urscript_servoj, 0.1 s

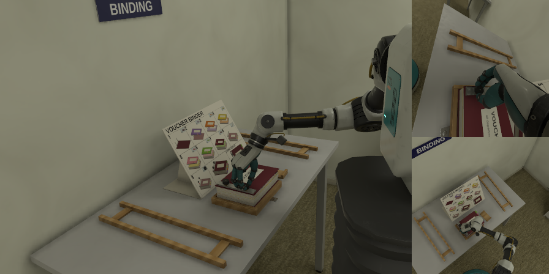R joints -5 51 99 74 -60 -41, 397 -406 95, -1 0 -100, 75 66 0, 15, tips 8 34 123, 24 61 124, 7 66 125, -10 43 56, -22 42 51. Torso joints 434. Base. Camera 235 659 696, 25 -90 -36, -97 -23 -9
servoj([-0.0956, 0.8896, 1.7194, 1.2852, -1.0538, -0.7080])
rq_move(216)
set_thumb([0.008, 0.034, 0.123])
set_index([0.024, 0.061, 0.124])
set_middle([0.007, 0.066, 0.125])
set_ring([-0.010, 0.043, 0.056])
set_little([-0.022, 0.042, 0.051])
set_torso([0.434])
set_base([0.000, 0.000, 0.0000])

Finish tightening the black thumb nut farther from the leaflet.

servoj([-0.1448, 0.8946, 1.7666, 1.1847, -0.9737, -0.5318])
rq_move(255)
set_thumb([0.022, 0.064, 0.108])
set_index([0.021, 0.048, 0.120])
set_middle([0.005, 0.047, 0.117])
set_ring([-0.010, 0.042, 0.056])
set_base([0.000, 0.000, -0.0003])
